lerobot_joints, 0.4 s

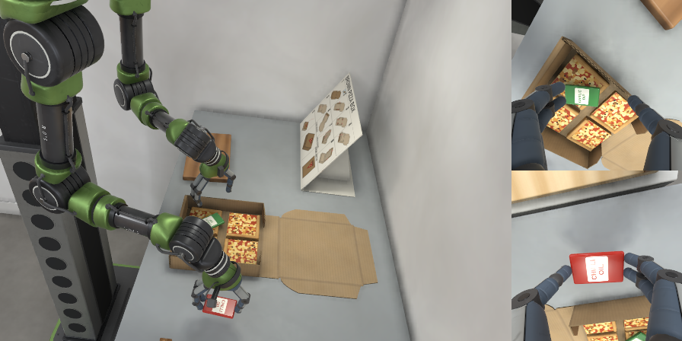R joints 19 -18 114 11 -57 163, 401 -314 896, 0 0 -100, -100 9 0, 74, tips 0 -45 145, 12 47 146, -12 46 145. L joints -48 -14 115 -40 -95 -100, 331 49 917, 0 0 -100, 79 61 0, 90, tips 0 54 145, 12 -53 147, -12 -52 147. Torso joints 746. Base. Camera 442 -905 1828, 1 77 -64, 99 7 9
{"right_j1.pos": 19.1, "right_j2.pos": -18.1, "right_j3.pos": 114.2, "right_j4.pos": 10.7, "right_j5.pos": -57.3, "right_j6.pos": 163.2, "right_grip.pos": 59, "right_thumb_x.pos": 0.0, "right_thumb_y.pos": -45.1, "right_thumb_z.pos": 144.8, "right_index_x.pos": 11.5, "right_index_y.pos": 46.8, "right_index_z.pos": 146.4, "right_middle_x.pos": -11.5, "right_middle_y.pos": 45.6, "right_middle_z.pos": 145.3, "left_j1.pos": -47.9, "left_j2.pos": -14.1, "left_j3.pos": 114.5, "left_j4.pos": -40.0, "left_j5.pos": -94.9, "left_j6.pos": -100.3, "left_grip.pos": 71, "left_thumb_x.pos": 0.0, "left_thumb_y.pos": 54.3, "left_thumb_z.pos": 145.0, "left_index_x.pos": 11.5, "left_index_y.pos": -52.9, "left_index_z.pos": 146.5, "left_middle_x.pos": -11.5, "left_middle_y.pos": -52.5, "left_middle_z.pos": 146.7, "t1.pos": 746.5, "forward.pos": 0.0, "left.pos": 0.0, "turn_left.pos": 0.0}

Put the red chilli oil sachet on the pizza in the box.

{"right_j1.pos": 1.7, "right_j2.pos": -18.2, "right_j3.pos": 121.5, "right_j4.pos": 14.1, "right_j5.pos": -65.6, "right_j6.pos": 158.7, "right_grip.pos": 47, "right_thumb_x.pos": 0.0, "right_thumb_y.pos": -39.8, "right_thumb_z.pos": 144.7, "right_index_x.pos": 11.5, "right_index_y.pos": 44.4, "right_index_z.pos": 146.6, "right_middle_x.pos": -11.5, "right_middle_y.pos": 39.0, "right_middle_z.pos": 145.2, "left_j1.pos": -47.9, "left_j2.pos": -14.0, "left_j3.pos": 114.5, "left_j4.pos": -40.0, "left_j5.pos": -94.9, "left_j6.pos": -100.3, "left_grip.pos": 72, "left_thumb_x.pos": 0.0, "left_thumb_y.pos": 54.6, "left_thumb_z.pos": 144.9, "left_index_x.pos": 11.5, "left_index_y.pos": -53.0, "left_index_z.pos": 146.4, "left_middle_x.pos": -11.5, "left_middle_y.pos": -53.5, "left_middle_z.pos": 146.5, "t1.pos": 746.5, "forward.pos": 0.1, "left.pos": 0.1, "turn_left.pos": 0.0}
